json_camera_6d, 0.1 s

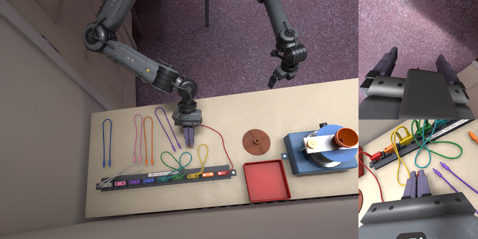R 40 84 850, 8 94 34, -96 -2 29, 6. L 496 -190 1094, 12 35 93, -89 45 -5, 94. Base. Camera 1638, -12 -35 -93
{"right": {"position": [0.040, 0.084, 0.850], "rotation": [-0.276, 0.346, -0.897, -0.958, -0.024, 0.286], "gripper": 0.006}, "left": {"position": [0.496, -0.190, 1.094], "rotation": [0.433, 0.822, -0.369, -0.893, 0.447, -0.051], "gripper": 0.094}, "base": [0.000, 0.000, 0.000]}

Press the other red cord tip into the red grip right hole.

{"right": {"position": [0.052, 0.084, 0.823], "rotation": [-0.627, 0.337, -0.702, -0.773, -0.155, 0.615], "gripper": 0.000}, "left": {"position": [0.496, -0.190, 1.094], "rotation": [0.433, 0.822, -0.370, -0.893, 0.447, -0.051], "gripper": 0.094}, "base": [0.000, 0.000, 0.000]}
